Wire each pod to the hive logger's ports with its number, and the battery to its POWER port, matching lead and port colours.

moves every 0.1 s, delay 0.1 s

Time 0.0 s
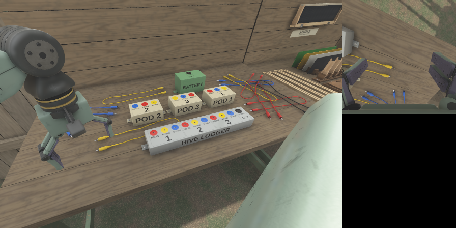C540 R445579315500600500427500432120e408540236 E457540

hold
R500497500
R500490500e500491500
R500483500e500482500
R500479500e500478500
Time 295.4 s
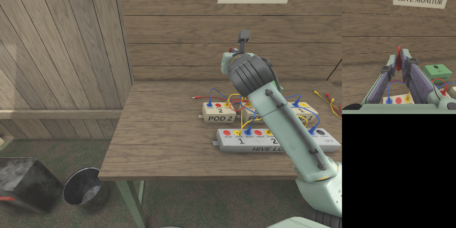C540 R554548390516516597599496484011e587594273 E500540

R503557494500500502500
R503557501500500502500
R503556508500501502500
R503548516
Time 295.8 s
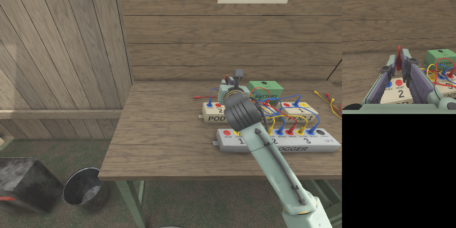C540 R555573387516517597599499484011e582615263 E500540

R504536521
R504524524
R504514522
R503506514
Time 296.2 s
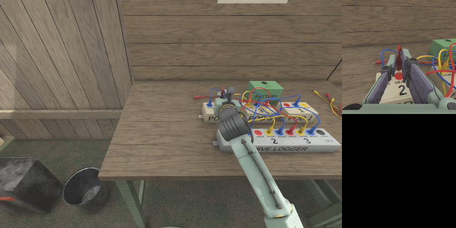C540 R557590395516517597599500483011e577625264 E500540

hold
hold
hold
R500506500
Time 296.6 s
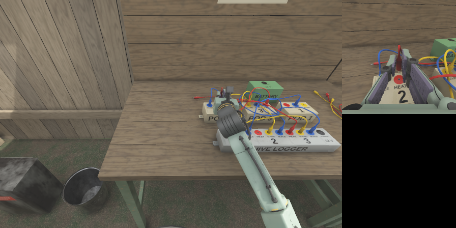C540 R557591399516517597599500483011e576625266 E500540

R500512500499499499500e495509496
R500514500e495510495
R500513499500500499500
R500510499
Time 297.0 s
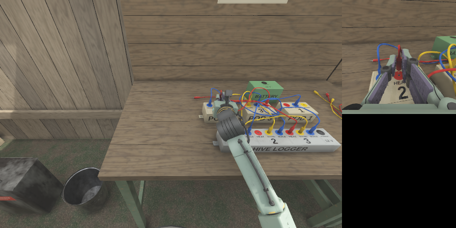C540 R557596399516517597599499484011e575628265 E500540

R500508500
hold
hold
hold
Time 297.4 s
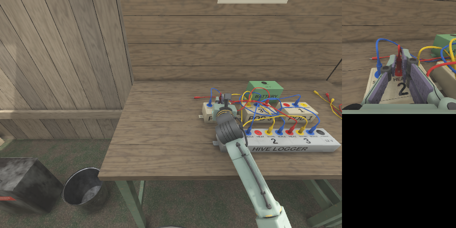C540 R557598399516517597599498484011e573631263 E500540

R500506500498500501500
R500510500497500501500
R500514501496500501500
R500515501495500501500
R500515501
